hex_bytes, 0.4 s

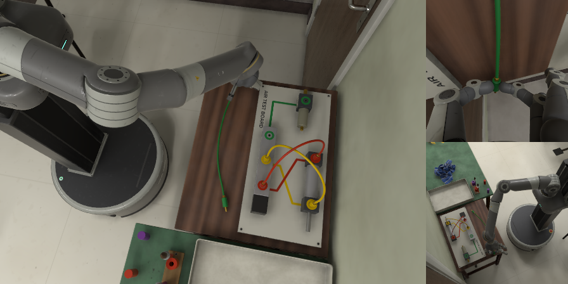R 66 989 606, 1 93 36, -89 -16 44, 9, tips 0 -18 158, 30 105 172, 0 14 160, -30 105 172. Camera 1008, -3 94 34, 100 3 0

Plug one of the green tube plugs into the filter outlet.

7828BF68A7A09C2693FFF80080C7F48007C78178007F27ED8007AF821
